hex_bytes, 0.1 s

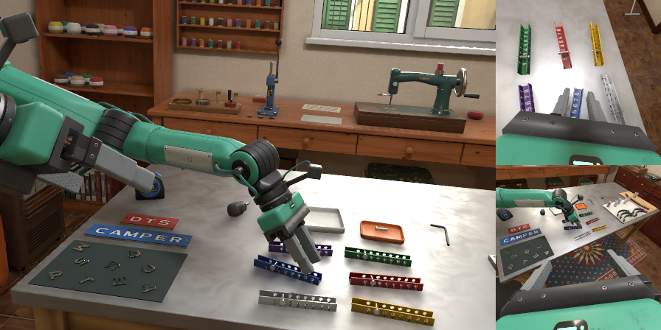R -145 181 451, 58 58 57, 80 -27 -54, 110. L 137 430 725, 54 80 -27, -44 0 -90, 34. Camera 469, 2 33 95, 100 -5 0

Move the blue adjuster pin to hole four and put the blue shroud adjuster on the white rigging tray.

8008008008008008000007EA7FF845800800800B11
